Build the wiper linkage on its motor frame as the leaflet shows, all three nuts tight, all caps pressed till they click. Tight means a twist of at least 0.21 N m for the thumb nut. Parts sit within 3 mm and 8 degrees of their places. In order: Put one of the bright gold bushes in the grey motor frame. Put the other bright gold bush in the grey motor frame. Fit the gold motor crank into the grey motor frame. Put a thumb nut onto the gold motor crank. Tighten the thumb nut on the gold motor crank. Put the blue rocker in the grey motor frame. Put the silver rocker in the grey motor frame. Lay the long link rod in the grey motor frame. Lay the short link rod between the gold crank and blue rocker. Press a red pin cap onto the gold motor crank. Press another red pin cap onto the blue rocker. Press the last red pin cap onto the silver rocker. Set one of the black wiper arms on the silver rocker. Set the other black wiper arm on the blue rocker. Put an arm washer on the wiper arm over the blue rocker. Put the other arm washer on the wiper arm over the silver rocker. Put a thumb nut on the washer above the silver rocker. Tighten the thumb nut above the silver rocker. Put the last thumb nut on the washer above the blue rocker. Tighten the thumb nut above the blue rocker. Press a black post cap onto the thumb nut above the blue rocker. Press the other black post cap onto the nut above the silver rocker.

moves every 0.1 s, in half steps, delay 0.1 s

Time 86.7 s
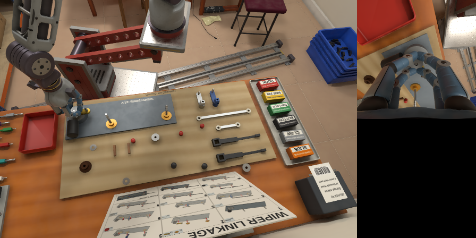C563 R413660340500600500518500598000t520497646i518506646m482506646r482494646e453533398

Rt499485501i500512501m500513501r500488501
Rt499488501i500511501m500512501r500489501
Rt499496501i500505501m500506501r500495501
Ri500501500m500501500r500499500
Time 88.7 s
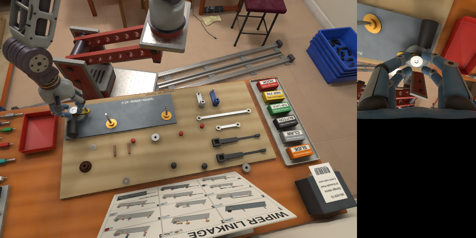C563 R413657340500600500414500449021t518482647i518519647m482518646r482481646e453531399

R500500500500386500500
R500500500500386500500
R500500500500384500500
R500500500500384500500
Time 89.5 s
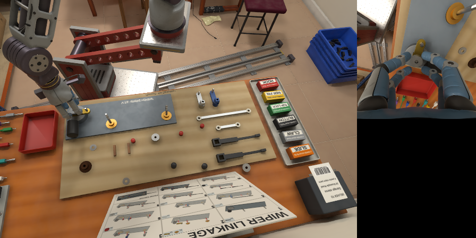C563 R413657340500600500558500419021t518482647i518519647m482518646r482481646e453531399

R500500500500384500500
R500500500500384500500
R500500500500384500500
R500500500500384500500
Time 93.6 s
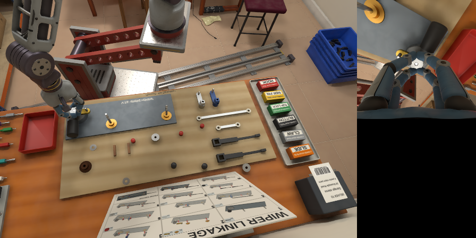C563 R413660340500600500414500449000t519495647i518507647m482505646r482495646e452533397

R500500500500626500500
R500500500500624500500
R500500500500624500500
R502500499500624500500
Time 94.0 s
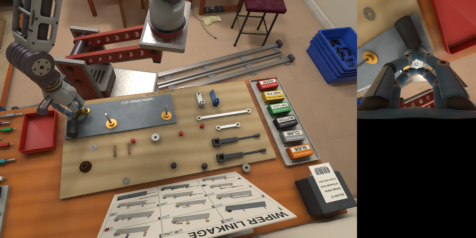C563 R413660340500600500406500535000t520496646i518506647m482505646r482495646e452533397

R502500499500624500500
R500500500500624500500
R500500500500626500500
R500500500500618500500
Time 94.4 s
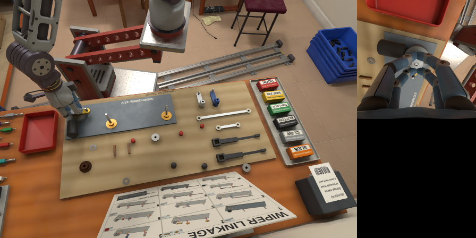C563 R413660340500600500468500595000t520496646i518505647m482505646r482495646e452533397

R500500500500576500500
hold
Rt499509496i500486493m500488494r500512494
R500500500500500500500t499507497i500489495m500490496r500510496
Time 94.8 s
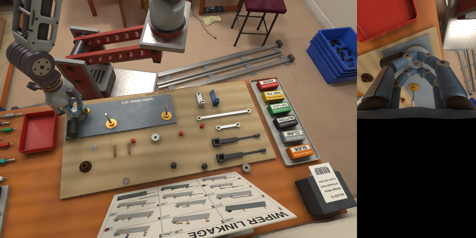C563 R413660340500600500513500599000t520496647i518506647m482505647r482495646e452533397

Rr500509496
Rt499502498i500494496m500495497r500504497
Rt499493499i500505498m500505499r500495499
Rt499487500i500511500m500512500r500488500
Rt499487501i500512501m500513501r500487501
R500498500t499490501i500512501m500512501r500488501
Rt500497500i500506500m500505500r500494500
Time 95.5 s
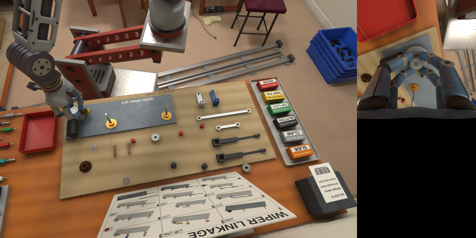C563 R413660340500600500512500599014t519484647i518514646m482514646r482486646e452533397

Ri500502500m500501500r500499500
R500498500t500501500i500499500r500501500
R500488500
R500480500500492500500
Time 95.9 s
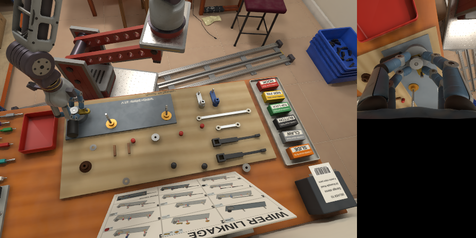C563 R413660340500600500512500599022t519481647i518519647m482519647r482481646e453533397

R500484500500452500500
R500494500500406500500
R500498500500382500500
R500500500500378500500
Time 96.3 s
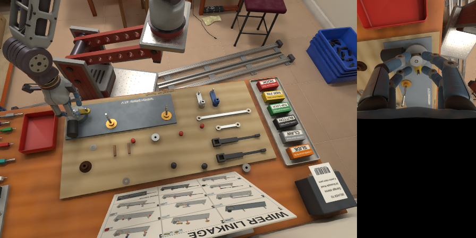C563 R413657340500600500479500598021t519482647i518518647m482519647r482481646e453531399

R500500500500378500500
R500500500500376500500
R500500500500376500500
R500500500500378500500
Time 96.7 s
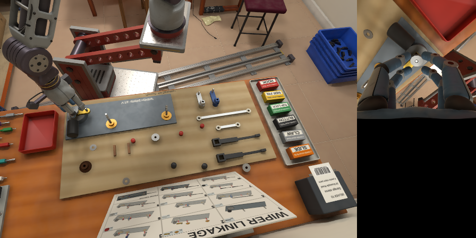C563 R413657340500600500412500547021t519482647i518518647m482518647r482481646e453531399

R500500500500378500500
R500500500500376500500
R500500500500376500500
R500500500500378500500
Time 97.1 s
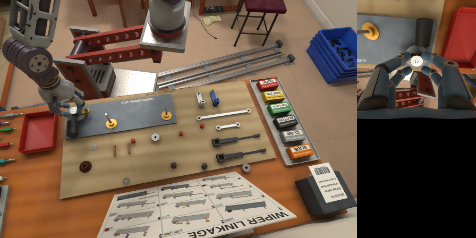C563 R413657340500600500408500461021t519482647i518518647m482518647r482481646e453531399

R500500500500378500500
R500500500500376500500
R500500500500376500500
R500500500500378500500
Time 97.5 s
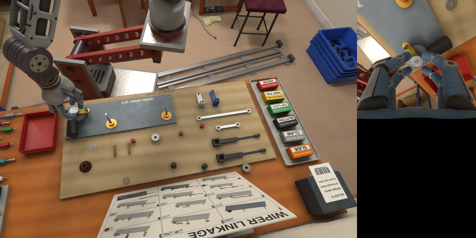C563 R413657340500600500471500404021t519482647i518518647m482518647r482481646e454531399

R500500500500378500500
R500500500500376500500
R500500500500376500500
R500500500500378500500
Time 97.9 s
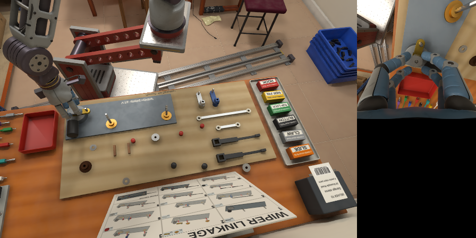C563 R413657340500600500556500417021t519482647i518518647m482518647r482481646e453531399

R500500500500378500500
R500500500500376500500
R500500500500376500500
R500502500500386500500
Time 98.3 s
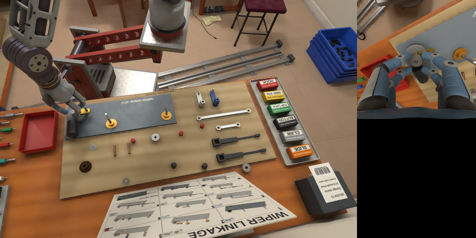C563 R413657340500600500599500490021t519482647i518518647m482518647r482481646e453531399

R500506500500426500500
R500510500500470500500
R500514500
R500516500
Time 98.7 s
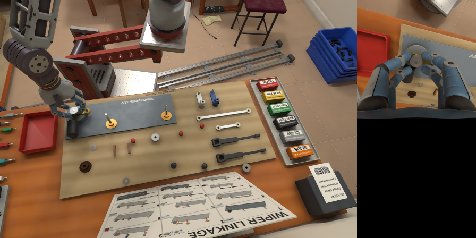C563 R413658340501600500590500544021t519482647i518518647m482518647r482481646e453532398

hold
hold
R500500500
hold
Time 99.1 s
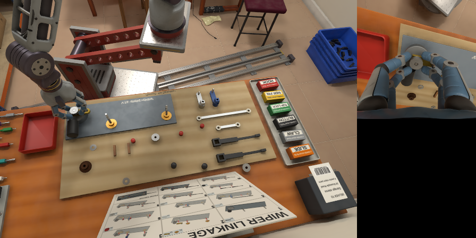C563 R413660340501600500590500543021t519482647i518518647m482518647r482481646e452533397

Rt500502500i500498500m500498500r500501500
Rt500505500i500495500m500495500r500504500
Rt500505500m500495500
Rt500505500i500495500m500495500r500505500
Rt500505500i500495500m500495500r500505500
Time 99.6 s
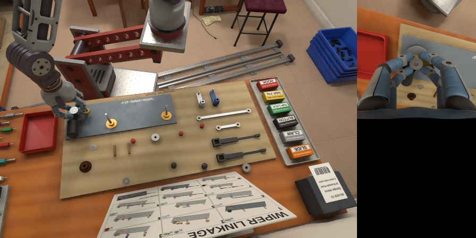C563 R413660340501600500590500543012t519486647i518514647m482514647r482485646e452533397

Rt500505500i500495500m500495500r500505500
Rt500505500i500495500m500495500r500505500
Rt500500499i500500499m500495500r500499500
Rt500502499i500497499m500498499r500502499
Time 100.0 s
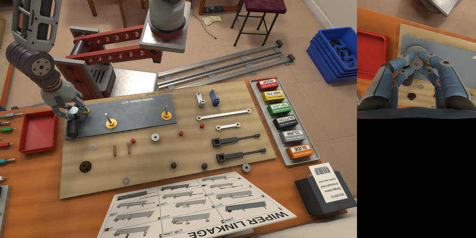C563 R413660340500600500590500543005t519490647i518511647m482510647r482488647e452533397

Rt500506497i500491496m500493496r500508496
Rt500510496i500486494m500489494r500514494
Ri500489496m500490496r500512496
R500498500500508500500i500490496r500509497
R500498500500548500500i500493498r500506498
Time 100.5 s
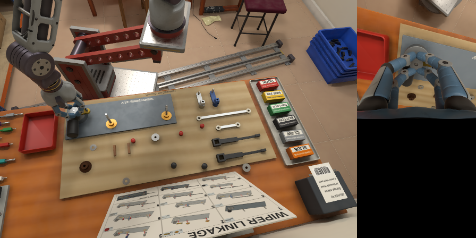C563 R413660340501600500590500543000t519493646i518507645m482507645r482493645e452533397

R500498500500592500500i500493497m500492496
R500498500501616502500
R500498500500620500500t499507497i500491496m500491496r500508497
R500500500500620500500t499508497i500490495m500489495r500509496
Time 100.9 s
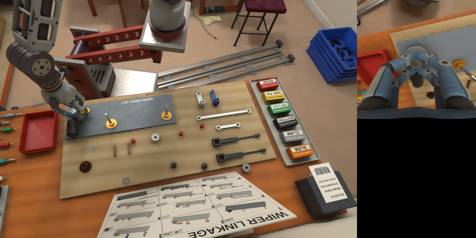C563 R413660340500600500600500491000t519493646i518507646m482507646r482492645e453533397

R500498500500620500500t499509496i500489495m500488494r500511495
R500498500500622500500r500510495
R500498500500622500500
R501498502500620500500
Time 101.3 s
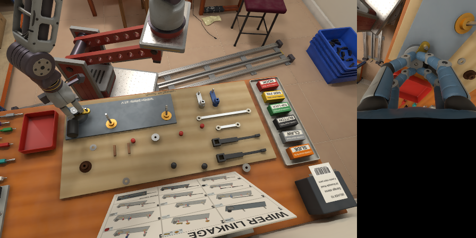C563 R413660340500600500558500419000t519493646i518507645m482506646r482493645e453533397

R501498502500620500500
R501498502499622498500
R500498500499622498500t499509496i500487494m500487494r500512495
R500498500500620500500
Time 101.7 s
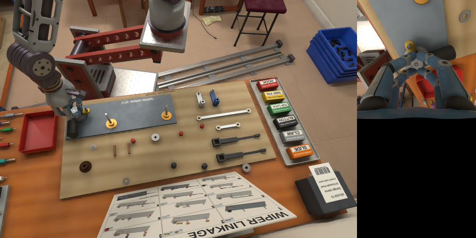C563 R413660340500600500476500403000t519494646i518507645m482506646r482493645e452533397

R500498500500620500500
R501498502500622500500
R500498500500622500500
R500500500500620500500
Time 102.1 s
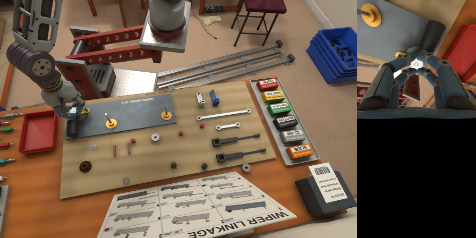C563 R413660340500600500410500456000t519494646i518506645m482507646r482494645e452533397

R500500500500620500500
R500498500500620500500
R500498500500622500500
R500500500500622500500
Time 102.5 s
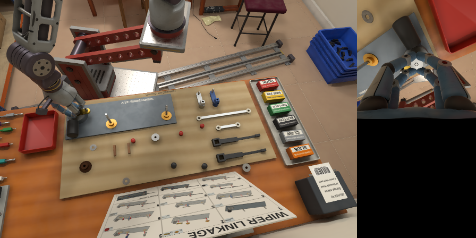C563 R413661340500600500408500539000t519494646i518506645m482507646r482494645e452533397

R500500500500620500500
R500498500500620500500
R500498500500614500500
R500500500500574500500
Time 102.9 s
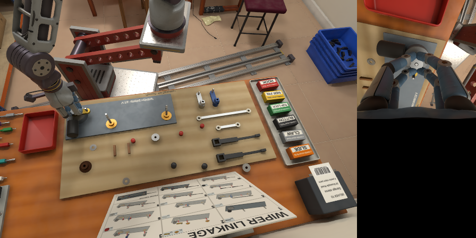C563 R413661340500600500470500595000t519494646i518506645m482507646r482494645e452533397

hold
R500498500500504500500t499508497i500490496m500489495r500509496
Rt499506497i500492497m500491496r500507497
hold
Rt499507497i500491496
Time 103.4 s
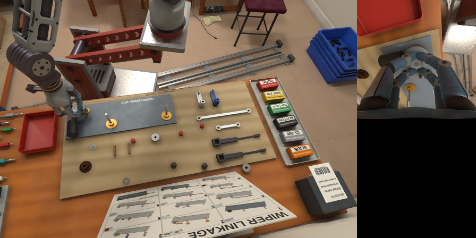C563 R413661340500600500502500600000t519493646i518507646m482507646r482493645e452533397

Rt499505497i500493496m500492496r500506497
Rt499499499i500500499m500500499r500499499
Rt499491500i500508500m500508500r500492500
Rt500489501i500511501m500511501r500489501
Rt500489501i500512501m500512501r500489502
Rt500495501i500510502r500491502
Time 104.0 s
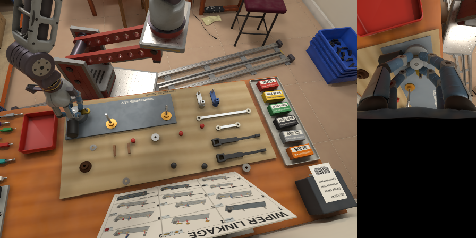C563 R413660340500600500502500600014t518484647i518514646m482514646r482486646e452533397

Rt500499500i500503501m500503500r500497501
Rm500499500
R500494500i500498500m500499500r500501500
R500482500m500499500
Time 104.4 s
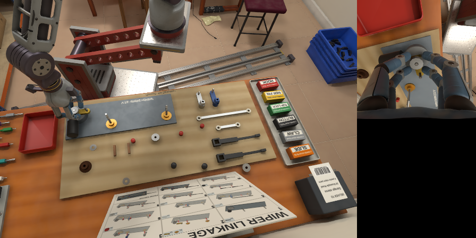C563 R413660340500600500502500600022t519482647i518519647m482519647r482481647e452533397

R500478500500476500500
R500488500500430500500r500501500
R500498500500394500500
R500500500500382500500
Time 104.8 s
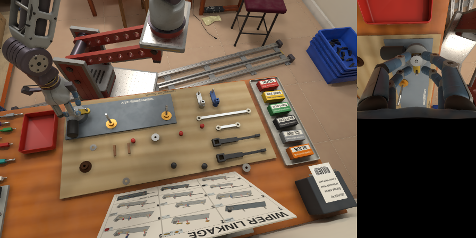C563 R413657340500600500470500596021t519482647i518518647m482518647r482481647e453532399

R500500500500382500500
R500500500500380500500
R500500500500380500500
R500500500500380500500
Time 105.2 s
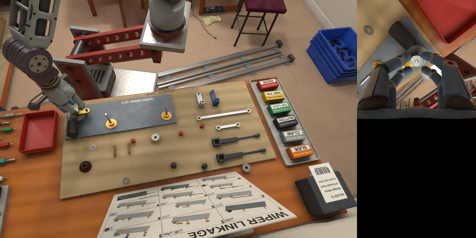C563 R413657340500600500408500540021t519482647i518518647m482518647r482482647e453532399

R500500500500382500500
R500500500500382500500
R500500500500380500500
R500500500500380500500
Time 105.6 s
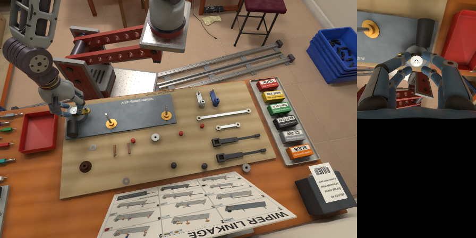C563 R413657340500600500409500458021t519482647i518518647m482518647r482482647e453532399

R500500500500380500500
R500500500500380500500
R500500500500380500500
R500500500500382500500
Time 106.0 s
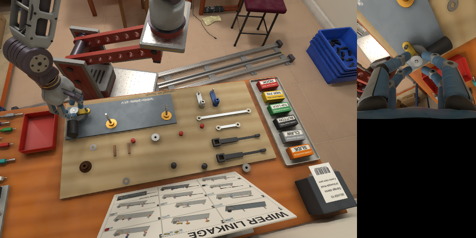C563 R413657340500600500473500404021t519482647i518518647m482518647r482482647e453531399

R500500500500382500500
R500500500500380500500
R500500500500380500500
R500500500500380500500
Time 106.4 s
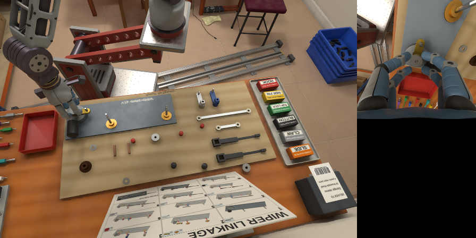C563 R413657340500600499555500416021t519482647i518518647m482518647r482482647e453531399

R500500500500380500500
R500500500500382500500
R500500500501382502500
R500500500501380502500
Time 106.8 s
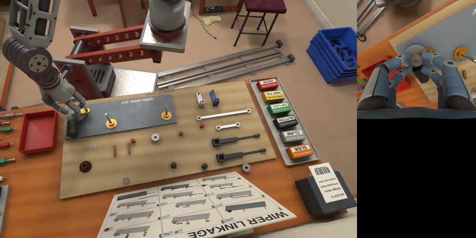C563 R413657340500600500599500486021t519482647i518518647m482518647r482482647e453531399

R500504500500406500500
R500508500500452500500
R500514500500486500500
R500516500
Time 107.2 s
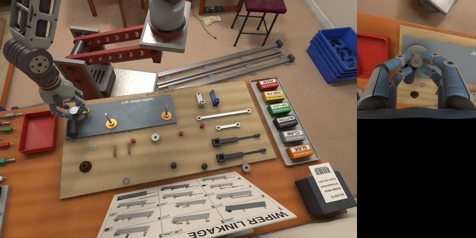C563 R413658340500600500592500539021t519482647i518518647m482518647r482482647e453532398

R500514500
hold
hold
hold
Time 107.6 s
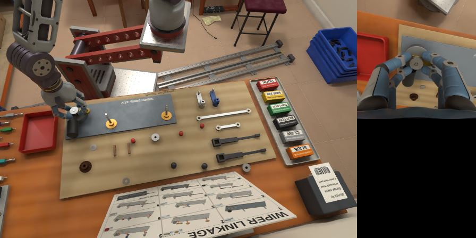C563 R413660340500600500592500539021t519482647i518518647m482518647r482482647e452533397

Rt500504500i500496500m500497500r500504500
Rt500505500i500494500m500495500r500506500
Rt500505500
Rt500505500i500494500m500495500r500506500
Rt500505500i500494500m500495500r500506500
